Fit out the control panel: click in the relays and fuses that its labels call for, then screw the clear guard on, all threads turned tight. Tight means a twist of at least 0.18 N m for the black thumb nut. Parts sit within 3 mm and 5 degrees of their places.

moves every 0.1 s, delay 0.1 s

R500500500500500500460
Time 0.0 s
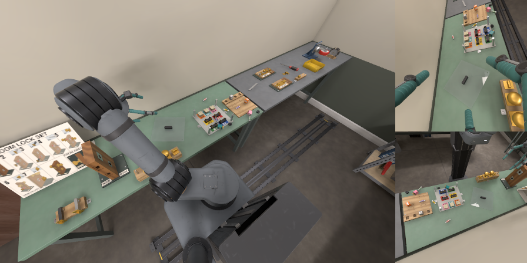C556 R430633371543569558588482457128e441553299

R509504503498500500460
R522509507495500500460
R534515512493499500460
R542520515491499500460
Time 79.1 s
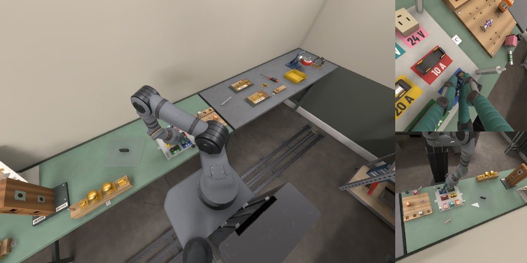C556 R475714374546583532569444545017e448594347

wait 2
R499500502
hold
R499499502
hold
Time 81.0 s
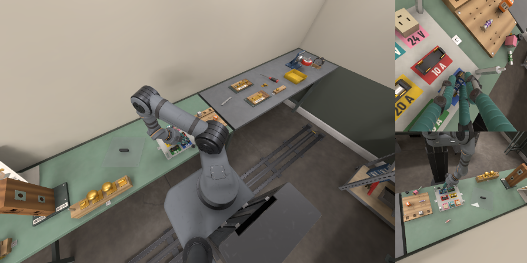C556 R475713374546583532570444545024e447594346

R509482511501517509500
R520493518501525513500
R525499521500530514500
R525500520500531513500
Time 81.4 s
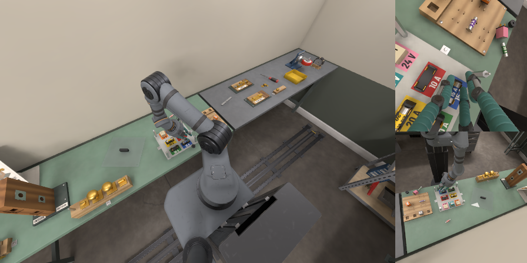C556 R481707379541589520587456521029e458584354

R524500516500531511500
R524500513499532510500
R525500510498532509500
R527499507497532508500
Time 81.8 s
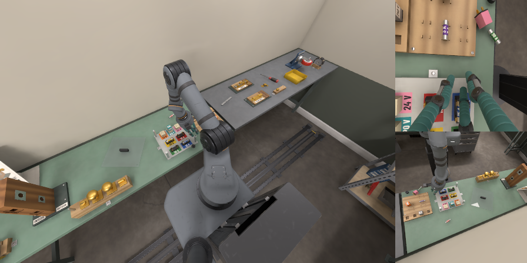C556 R492707386530595502593471476029e477580368

R527499505496532506500
R527499503495533505500
R526499503494533504500
R527499502493532502500
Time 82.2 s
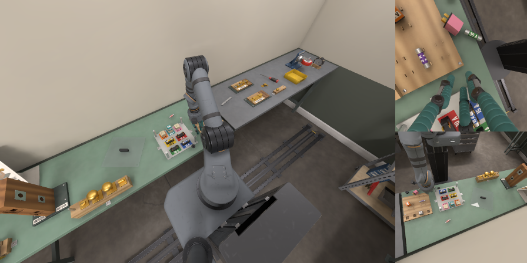C556 R504706388517597483572476435029e495580377

R527499500492532501500
R527499497491532499500
R529499493491532498500
R529499490490531497500
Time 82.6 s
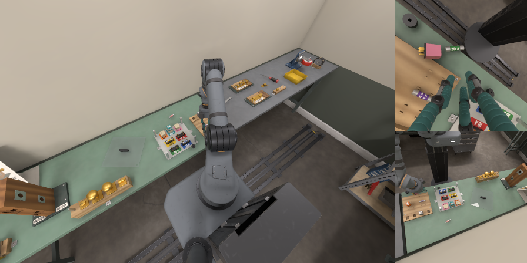C556 R516706387504594465534466412029e512585382

R530499488488531496500
R529499487488529495500
R524504488490523495500
R517507491492516496500
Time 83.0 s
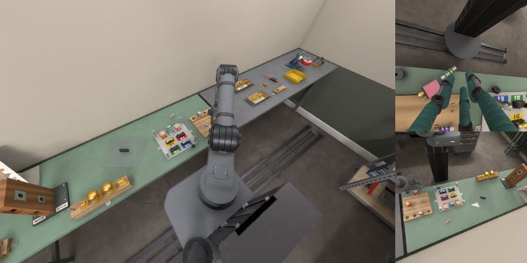C556 R529705382490587451491450414029e529592384

R508506495496509498500
hold
hold
R500500500500499500500
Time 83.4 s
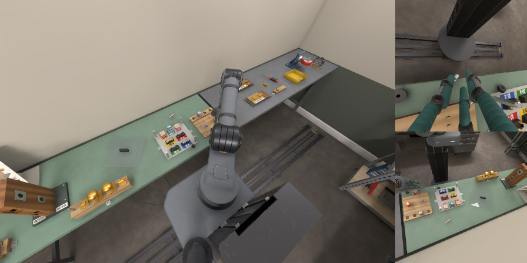C556 R532707380486584448479446418029e535598385

hold
hold
R500510500
R500519499500500499500
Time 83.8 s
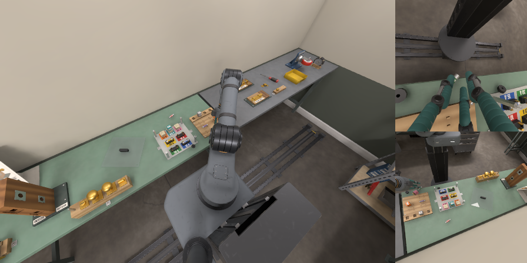C556 R532708380487584448480446418029e535598385

R500521500
R500518501
R500514500
R500510500
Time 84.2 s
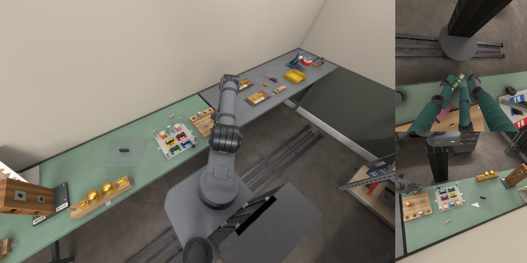C556 R532716380487584447480446419029e535605386

R500506500
R500503501500500500491
hold
R500501500500500500471
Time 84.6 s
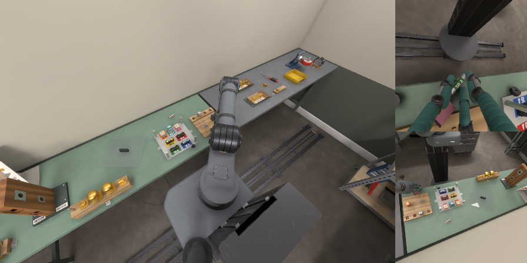C556 R532719380487584447480446419027e535608386

R501501499
hold
hold
hold
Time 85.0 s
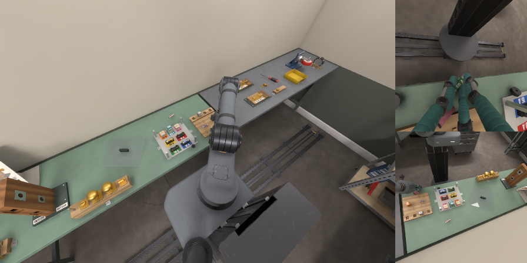C556 R532719380487584447480446419017e535609386

hold
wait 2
R500498500
R500495500
R500492500
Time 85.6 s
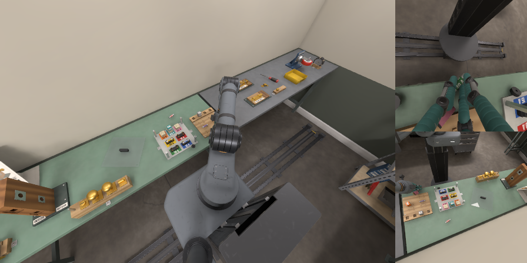C556 R533719380487584447480446419017e535608386

R499491500
hold
R500498500
hold
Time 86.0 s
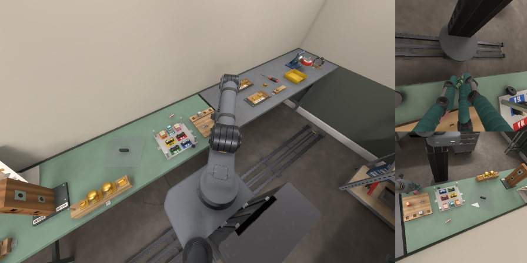C556 R532715380487584447480446418017e535605386

hold
hold
hold
hold
R494491495500502500500
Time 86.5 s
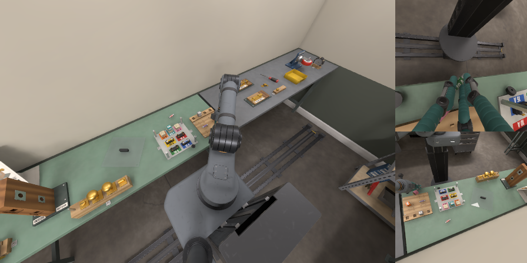C556 R532715380487584447480446419017e535605386

R487482488500504500500
R477478482501507500500
R468479477500510500500
R460484478499511501500
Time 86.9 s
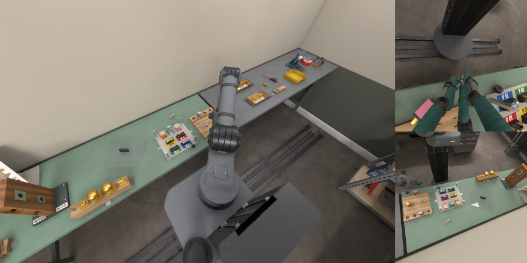C556 R525708374483585450473447420017e533595385

R456489481499512501500
R454492484499513501500
R453493486499514501500
R453495487500514501500
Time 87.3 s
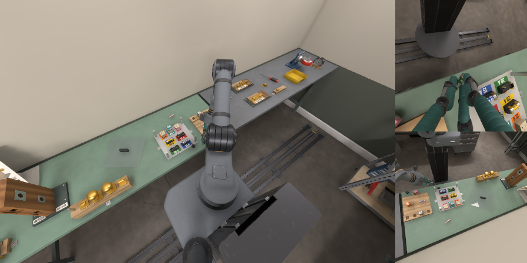C556 R505703366474584453459446426017e524586383

R453496488500513500500
R453496488500513500500
R452497489500514501500
R452499490500514501500
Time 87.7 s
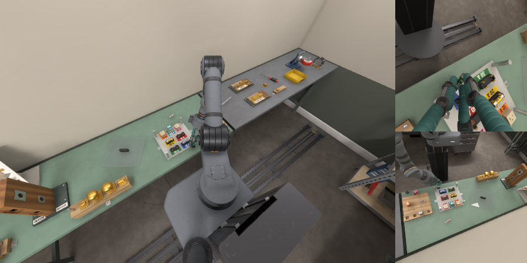C556 R484701361465585460445447436017e512581381

R452501493500513501500
R453507499500512501500
R456513504500511501500
R466517506500509502500
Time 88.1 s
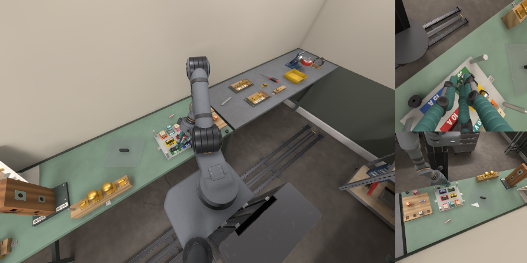C556 R464703358458584467434446448017e497582379

R479517506501506502500
R490510505501503501500
R497503502
hold
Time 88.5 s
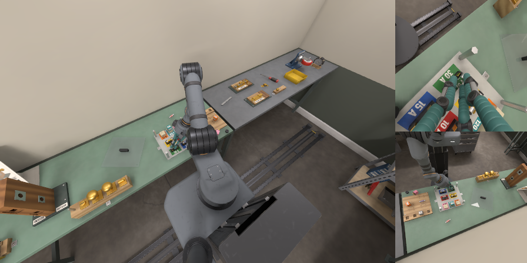C556 R456709360454584470431445453017e490588380

hold
hold
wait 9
R500501501
R500503501
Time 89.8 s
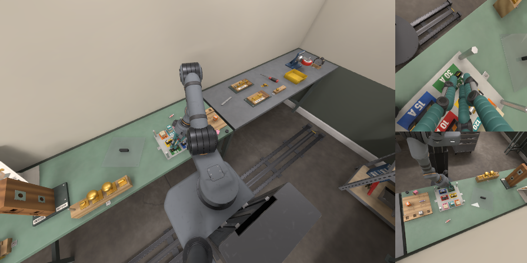C556 R456709360454584471431445453017e489588380

R500504501
R500505501
R500505500
R500506500
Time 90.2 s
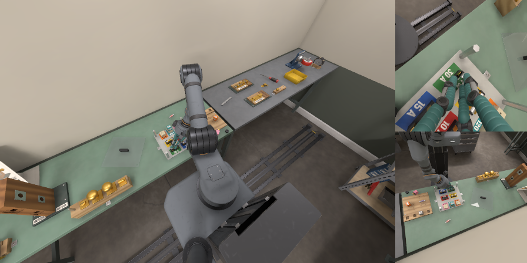C556 R456711361454584470431445453017e489590381

R500506500
R500506501
R500507501500500500500
R500508501
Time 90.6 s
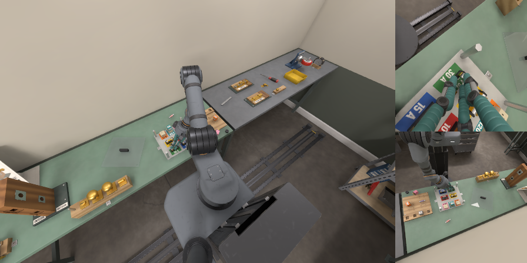C556 R455713361454584470431445453017e489592382

R500509501
R500510501
R500512501
R500515501
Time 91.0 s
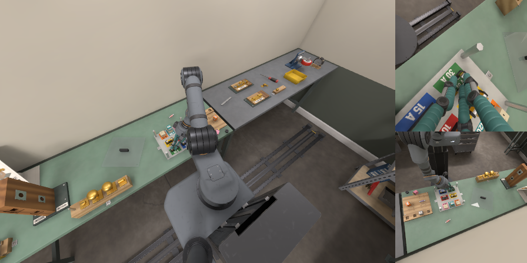C556 R455714361453583470432444453017e489594383

R500517501
R499501501500500499500
R499502502500500500500
hold
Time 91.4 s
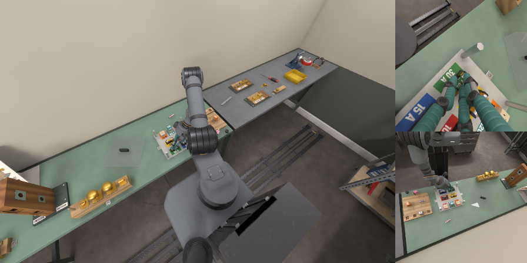C556 R456714360453583470431444454017e491594382

hold
hold
hold
R499500502
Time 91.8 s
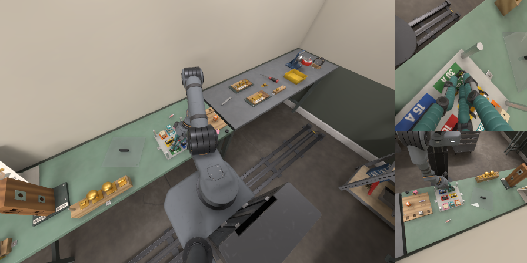C556 R456714361452582470432443454017e491594382

hold
R499499502
hold
R499498502
hold
hold
R500500500500500500500
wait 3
R500500500500500500510
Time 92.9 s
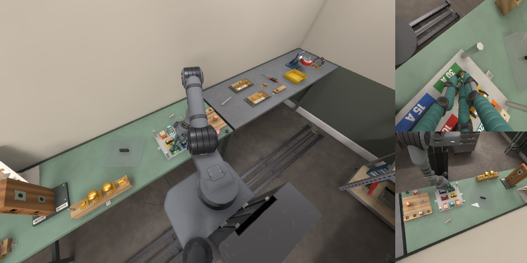C556 R456714360452582470432443454017e491594382

R500500500500500500507
hold
hold
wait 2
R502490502
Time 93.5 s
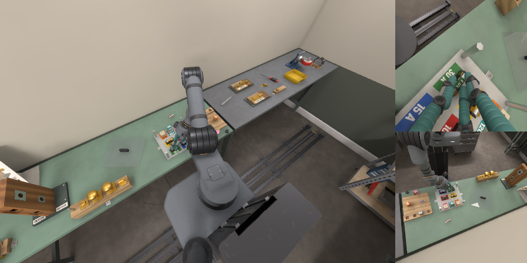C556 R456714360452582470432443454024e491594382

R503480504
R503478504
R502481502
R501489500
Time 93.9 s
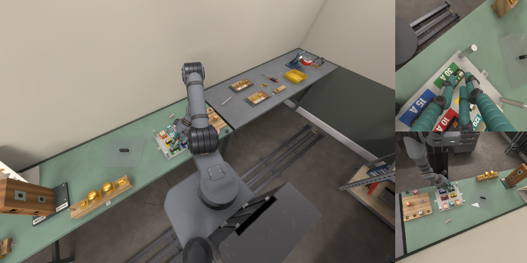C556 R457707362452583470431444454024e492587381

hold
hold
hold
B500499500
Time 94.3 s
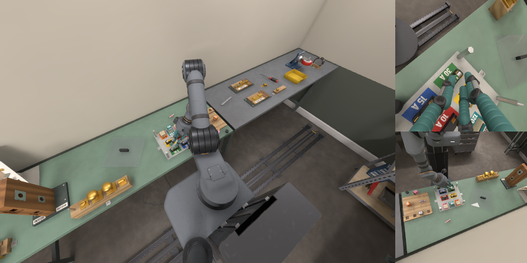C556 R457704362452583470432444454024e493584380

B500490500
B500476500
B500463500
B500459500
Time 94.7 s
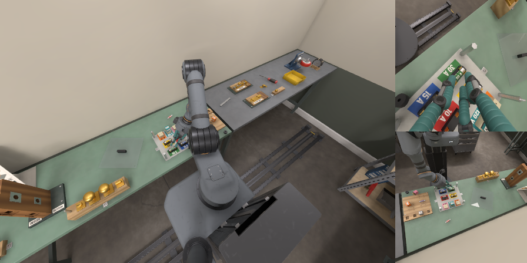C556 R458704362453583470431444454024e492584379

B500465500
B500480500
hold
hold
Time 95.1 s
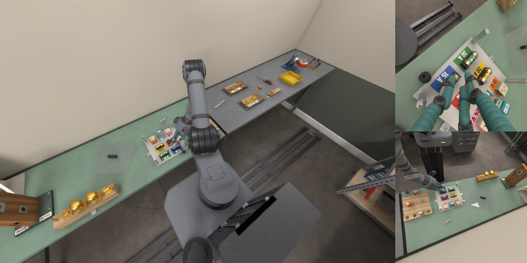C556 R457704361452582469432443454024e491585379

hold
R501500501
hold
hold
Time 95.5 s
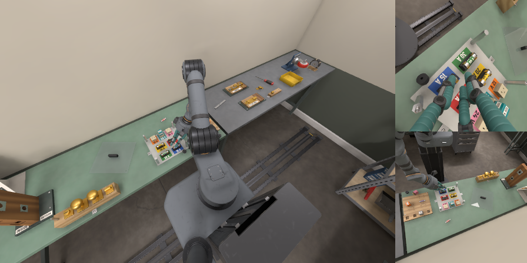C556 R457704362452582469432443454024e492585379

hold
B500502500
B500511500
B500524500
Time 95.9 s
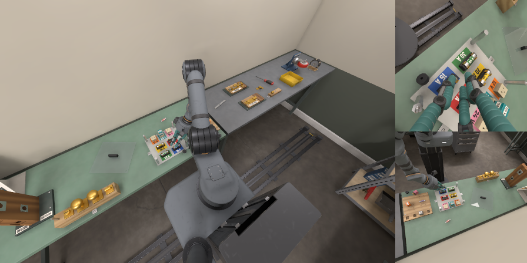C556 R457704362452582469432443454024e492585380

B500532500
B500529500
B500515500
hold
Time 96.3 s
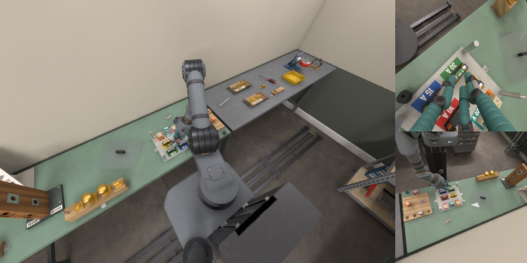C556 R458704362453583470431444454024e495584381

hold
hold
hold
hold
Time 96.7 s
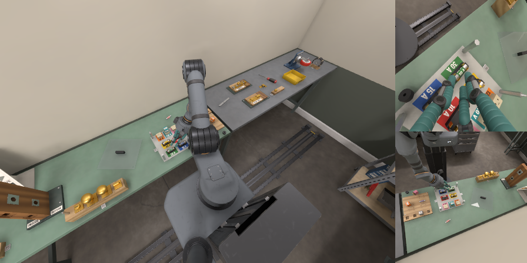C556 R457704362452582469432443454024e492585380

hold
hold
R506492505497498497521
R513485510494495493500
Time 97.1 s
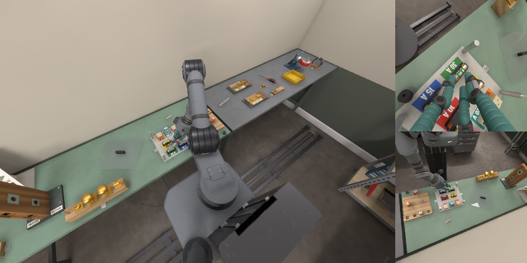C556 R457704362453582469431443454024e492585380

R520483515493493490500
R525485518493492487500
R527490520494492485500
R527495520496492484500
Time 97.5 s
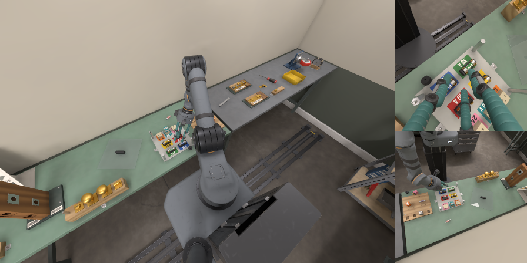C556 R467697369471585456428451452045e493580378

R527498520498493484500
R528498521501493483500
R528499522503493483500
R526499521505493484500
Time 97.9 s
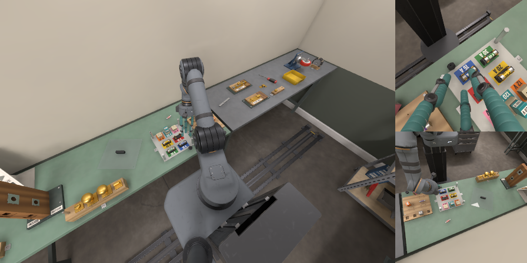C556 R479695378497589454423469445045e490582379

R526499522508493485500
R526498522510493486500
R527498522511494487500
R527499522513494488500
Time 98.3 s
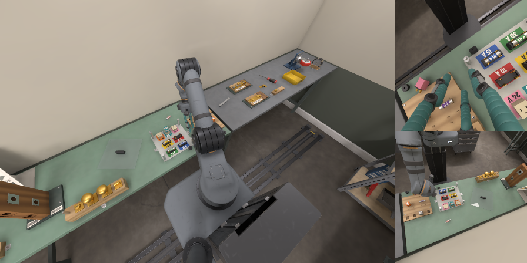C556 R491694388521592466424493435045e487582378

R526499523515494490500
R525498523515494493500
R526498523516494495500
R527498524517494496500
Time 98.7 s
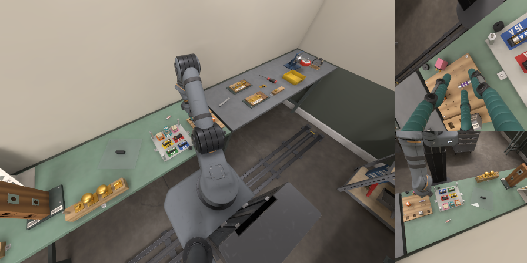C556 R503694399535593488430517431045e487578375

R525499524517494499500
R525501523517494501500
R525507522516495502500
R523513522514495504500
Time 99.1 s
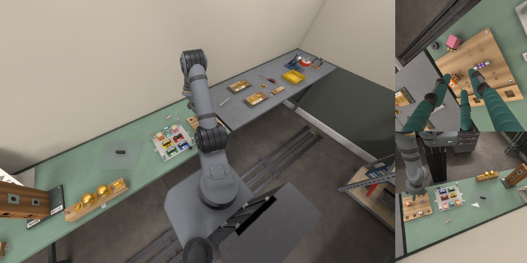C556 R515694409536592516436536432045e493572374

R518518518511495504500e528513505
R514520513508497504500e525518504
R509514507e516513501
Re506505500
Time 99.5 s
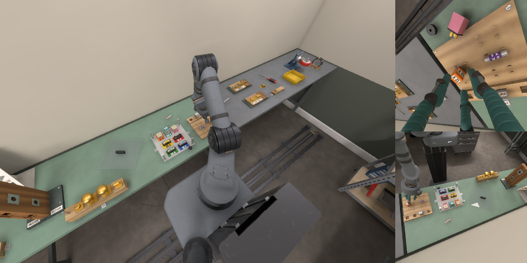C556 R522701416529590531438543434045e503578376

hold
hold
hold
hold
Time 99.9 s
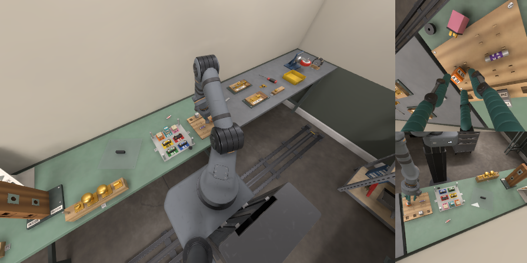C556 R522701417529590531438543434045e505579376

hold
R501501500
hold
hold
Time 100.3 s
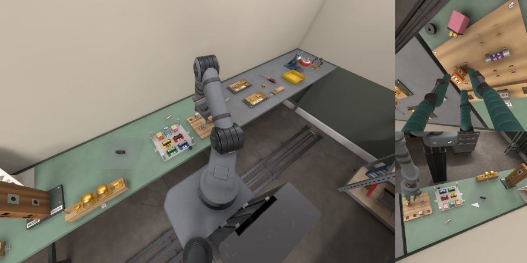C556 R522702417529590531438543434045e506579376

hold
R502509504500499500500
R504518507500498500500
R505520507
